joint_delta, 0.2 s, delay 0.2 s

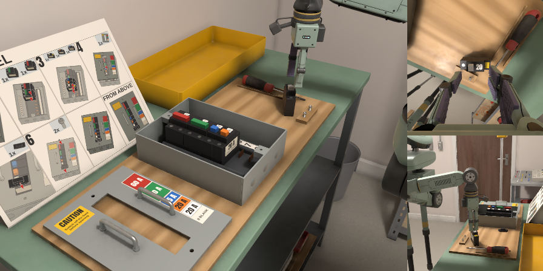R joints 101 111 -73 104 -65 100 -15, 550 -307 115, 0 0 -100, 42 -91 0, 56. Torso joints 583. Base. Camera 300 608 548, 42 -71 -56, -86 -50 0

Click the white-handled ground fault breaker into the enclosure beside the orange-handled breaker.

R504481479524478479506500 B500500500
